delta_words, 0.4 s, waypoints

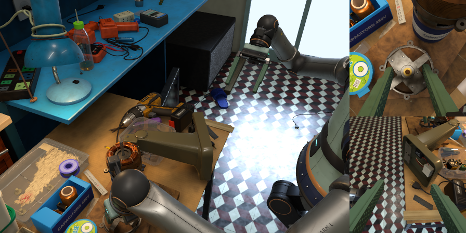R 215 546 830, -41 58 -70, -86 -1 50, 80. L -129 656 432, -22 90 37, 85 0 52, 50. Camera 741, 0 63 78, 100 0 0

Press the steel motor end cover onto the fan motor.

R right 0 L up 151 away 7 ccw 7 close 9
